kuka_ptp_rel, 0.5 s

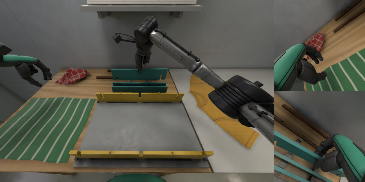R joints 89 16 -59 83 44 -95 53, 630 -12 924, -8 1 -100, 100 -1 -8, 5, tips 15 36 124, 25 55 125, 6 56 125, -10 40 60, -21 39 54. L joints 76 94 -50 115 84 -66 23, 501 405 950, 0 0 -100, -100 1 0, 30, tips 15 -24 125, 24 -69 125, 6 -69 126, -10 -40 66, -21 -39 59. Torso joints 157. Base. Head 0 31. Camera 194 0 1198, 70 0 -71, 0 -100 0

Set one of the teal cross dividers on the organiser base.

R: PTP_REL {A1 1.08, A2 -0.72, A3 2.98, A4 6.14, A5 5.83, A6 -1.47, A7 -8.76}
R: GRIP(0.0)
R: SET_index({index_x -0.1, index_y -0.9, index_z -0.3})
R: SET_ring({ring_x 0.1, ring_y 1.6, ring_z -3.2})
R: SET_little({little_x -0.4, little_y 1.5, little_z -2.6})
L: PTP_REL {A1 -0.02, A2 0.04, A3 -0.02, A4 0.00, A5 0.03, A6 0.06, A7 -0.02}
L: GRIP(29.6)
